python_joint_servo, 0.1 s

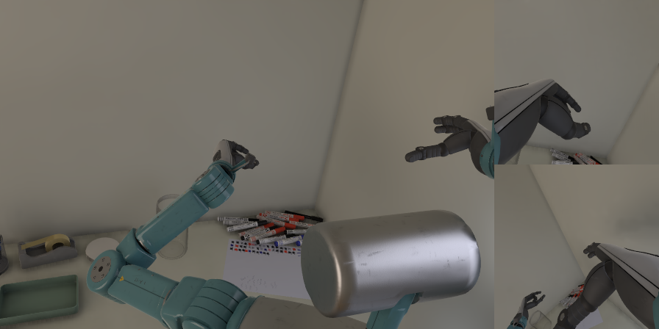R joints 131 21 -48 104 79 -86 124, 398 44 644, 11 89 -44, 99 -13 -1, 96, tips 15 -37 106, 21 130 107, 4 131 108. L joints 25 63 19 135 31 -77 107, 529 414 403, 86 -32 -39, -42 -88 -21, 17, tips 15 -23 124, 16 -65 125, 7 -44 74. Torso joints 228. Camera -356 25 994, 77 34 -54, 46 -88 11
right.servo_j([2.287, 0.360, -0.829, 1.810, 1.376, -1.506, 2.158])
right.gripper.move(0.096)
right.move_thumb(0.015, -0.037, 0.106)
right.move_index(0.021, 0.130, 0.107)
right.move_middle(0.004, 0.131, 0.108)
left.servo_j([0.435, 1.093, 0.336, 2.353, 0.547, -1.341, 1.874])
left.gripper.move(0.017)
left.move_thumb(0.015, -0.023, 0.124)
left.move_index(0.016, -0.065, 0.125)
left.move_middle(0.007, -0.044, 0.074)
torso.move(0.228)

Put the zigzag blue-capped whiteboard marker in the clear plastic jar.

right.servo_j([2.288, 0.359, -0.828, 1.809, 1.377, -1.507, 2.158])
right.move_thumb(0.014, -0.036, 0.106)
right.move_middle(0.004, 0.130, 0.108)
left.servo_j([0.381, 1.033, 0.223, 2.289, 0.466, -1.243, 1.851])
left.gripper.move(0.011)
left.move_thumb(0.015, -0.031, 0.123)
left.move_index(0.016, -0.061, 0.124)
left.move_middle(0.007, -0.044, 0.073)
